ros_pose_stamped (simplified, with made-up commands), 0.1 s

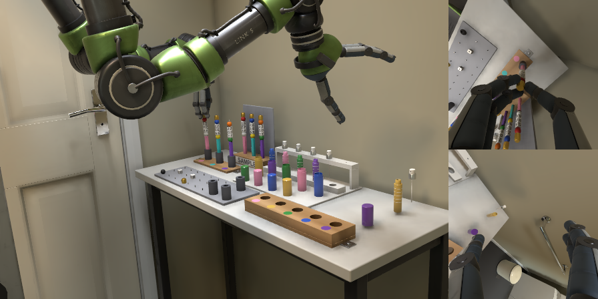R 578 -348 300, 78 -24 -58, 47 -39 79, 126, tips 0 -75 146, 12 74 147, -12 74 147. L 655 365 167, 0 -1 -100, 81 58 0, 3, tips 0 10 145, 12 -13 147, -12 -6 146. Base. Camera -174 -952 416, 55 80 -24, 81 -58 -7
right_pose: {position: {x: 0.5781, y: -0.3479, z: 0.3001}, orientation: {x: 0.771, y: 0.440, z: 0.317, w: 0.334}}
right_gripper: {position: 0.1261}
right_thumb: {thumb_x: 0.0000, thumb_y: -0.0749, thumb_z: 0.1456}
right_index: {index_x: 0.0115, index_y: 0.0737, index_z: 0.1467}
right_middle: {middle_x: -0.0115, middle_y: 0.0737, middle_z: 0.1467}
left_pose: {position: {x: 0.6551, y: 0.3649, z: 0.1672}, orientation: {x: 0.459, y: 0.889, z: -0.003, w: 0.001}}
left_gripper: {position: 0.0025}
left_thumb: {thumb_x: 0.0000, thumb_y: 0.0102, thumb_z: 0.1450}
left_index: {index_x: 0.0115, index_y: -0.0129, index_z: 0.1467}
left_middle: {middle_x: -0.0115, middle_y: -0.0059, middle_z: 0.1455}
base: {forward: 0.0000, left: 0.0000, turn_left: 0.000}

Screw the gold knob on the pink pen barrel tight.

right_pose: {position: {x: 0.5783, y: -0.3479, z: 0.2999}, orientation: {x: 0.771, y: 0.440, z: 0.317, w: 0.334}}
right_index: {index_x: 0.0115, index_y: 0.0736, index_z: 0.1468}
right_middle: {middle_x: -0.0115, middle_y: 0.0736, middle_z: 0.1468}
left_pose: {position: {x: 0.6539, y: 0.3658, z: 0.1673}, orientation: {x: 0.219, y: 0.976, z: -0.003, w: 0.001}}
left_gripper: {position: 0.0082}
left_thumb: {thumb_x: 0.0000, thumb_y: 0.0126, thumb_z: 0.1450}
left_index: {index_x: 0.0115, index_y: -0.0153, index_z: 0.1467}
left_middle: {middle_x: -0.0115, middle_y: -0.0090, middle_z: 0.1455}
base: {forward: 0.0000, left: 0.0001, turn_left: 0.000}
